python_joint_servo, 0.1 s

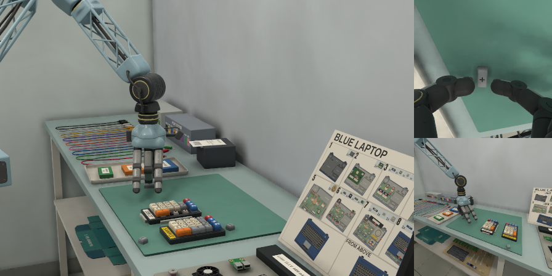R joints -31 42 -53 123 52 42 64, 580 -105 29, -1 0 -100, -52 -86 0, 22, tips 0 -24 158, 30 124 157, 0 21 160, -30 125 156. Torso joints 438. Camera -206 -1581 561, 54 81 -24, 83 -56 -1
arm.servo_j([-0.543, 0.730, -0.921, 2.150, 0.910, 0.736, 1.115])
arm.gripper.move(0.022)
arm.move_thumb(0.000, -0.024, 0.158)
arm.move_index(0.030, 0.124, 0.157)
arm.move_middle(0.000, 0.021, 0.160)
arm.move_ring(-0.030, 0.125, 0.156)
torso.move(0.438)

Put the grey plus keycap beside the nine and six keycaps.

arm.servo_j([-0.536, 0.735, -0.912, 2.150, 0.918, 0.730, 1.108])
arm.gripper.move(0.014)
arm.move_thumb(0.000, -0.019, 0.158)
arm.move_index(0.030, 0.124, 0.158)
arm.move_middle(0.000, 0.016, 0.160)
arm.move_ring(-0.030, 0.125, 0.157)
